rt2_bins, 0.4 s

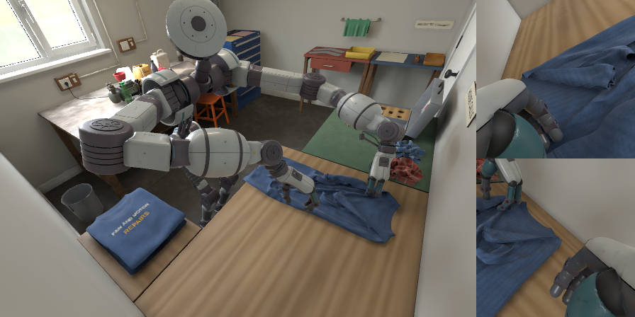R 736 -192 130, 0 0 -100, 97 26 0, 46, tips 21 24 153, 30 91 154, 6 91 154. L 933 133 30, -1 4 -100, -28 96 5, 36, tips 21 -30 153, 30 -86 155, 6 -86 155. Base. Camera 928 -726 797, -51 59 -63, 79 60 -8

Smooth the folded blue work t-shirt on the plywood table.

0 128 128 128 128 128 128 155 128 128 128 128 128 128 128 128 128 129 127 122 128 128 128 191 128 123 127 128 131 127 128 130 127 128 128 128
